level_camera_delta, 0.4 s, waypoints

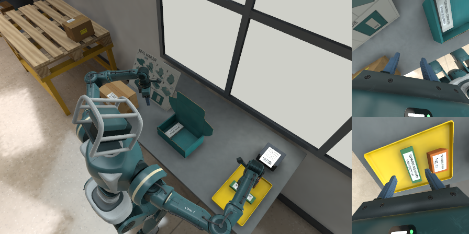R 347 1125 428, 1 100 1, 76 -1 65, 74. L -180 1044 950, 5 100 -7, 6 -7 -100, 55. Base. Camera 1234, 0 79 61, 100 1 0

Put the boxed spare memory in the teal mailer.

R515541488499491500503 L500500500501498499500 B500500500
